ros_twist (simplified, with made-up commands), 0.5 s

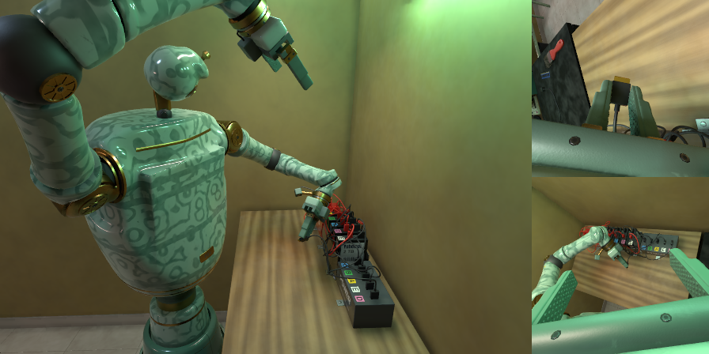R 384 36 692, 23 68 -69, 80 -54 -27, 110. L 332 279 173, -15 -67 -72, 10 72 -69, 21. Base. Camera 645 -542 700, -46 82 -34, 88 48 -2

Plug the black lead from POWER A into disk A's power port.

right_twist: {linear: {x: 0.000, y: 0.000, z: 0.000}, angular: {x: 0.00, y: 0.00, z: 0.00}}
right_gripper: {position: 0.110}
left_twist: {linear: {x: 0.014, y: 0.152, z: 0.087}, angular: {x: 0.01, y: -0.62, z: -0.29}}
left_gripper: {position: 0.000}
cmd_vel: {linear: {x: 0.000, y: 0.000}, angular: {z: 0.000}}
